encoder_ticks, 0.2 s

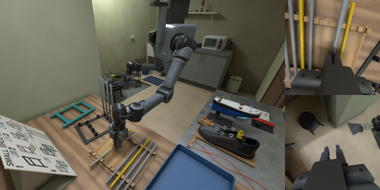R joints -22 8 -9 128 -3 -88 3, 352 -207 45, 29 0 -96, 21 -98 6, 24. L joints 26 14 30 72 -36 -93 39, 547 507 53, 12 8 -99, 59 -81 1, 10. Torso joints 482. Base. Camera 585 985 644, -29 -81 -51, -95 32 3
1799,2135,1942,3504,2010,1043,2077,24,2342,2205,2389,2865,1641,991,2490,10,482,0,0,2048

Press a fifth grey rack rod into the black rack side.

1799,2136,1942,3504,2011,1044,2078,24,2329,2214,2324,2916,1652,1055,2508,0,482,0,0,2048
